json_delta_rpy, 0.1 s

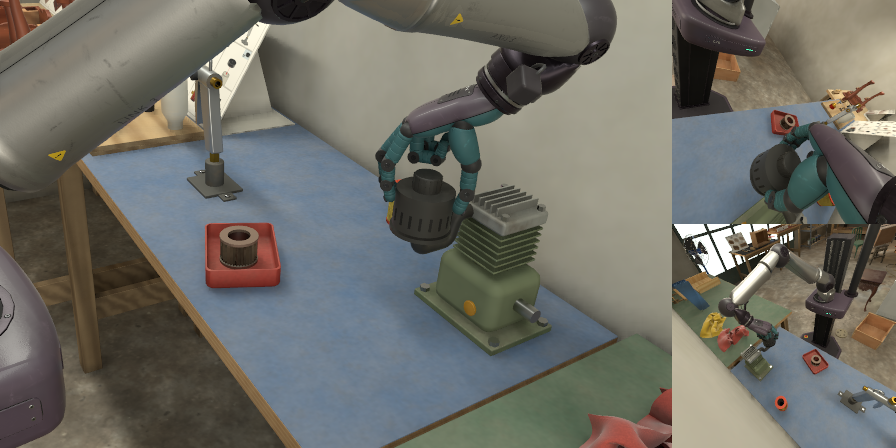R 558 -95 170, 0 0 -100, -50 87 0, 64, tips 15 8 124, 24 86 126, 6 86 126, -10 40 66, -21 40 59. Camera 11 -554 507, 59 65 -48, 77 -63 8

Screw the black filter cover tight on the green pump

{"arm": {"position": {"x": -0.3, "y": 0.0, "z": -0.3}, "grip": 0.48, "thumb": {"thumb_x": 1.1, "thumb_y": 9.0, "thumb_z": -2.5}, "index": {"index_x": -0.1, "index_y": -4.7, "index_z": -0.5}, "middle": {"middle_x": 0.0, "middle_y": -4.7, "middle_z": -1.3}, "ring": {"ring_x": 0.0, "ring_y": -0.4, "ring_z": -0.9}, "little": {"little_x": 0.0, "little_y": 0.0, "little_z": -1.0}}}
